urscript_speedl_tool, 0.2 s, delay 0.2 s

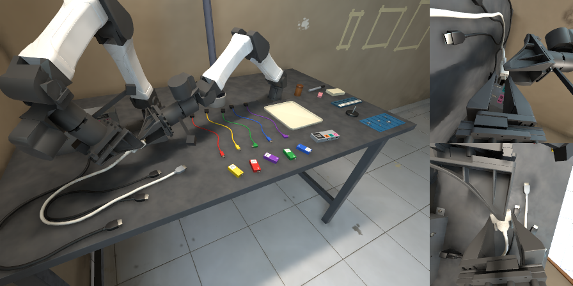R -204 341 429, 41 87 26, 73 -15 -66, 38. L -193 348 436, -82 32 -48, -30 -95 -13, 21. Camera 437, 2 62 78, 100 -3 0

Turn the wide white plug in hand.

speedl(in_tool([0.000, 0.000, 0.000, 0.00, 0.00, 0.00]), a=5) # right
rq_move(74) # right
speedl(in_tool([0.000, 0.000, 0.000, 0.00, 0.00, 0.00]), a=5) # left
rq_move(241) # left
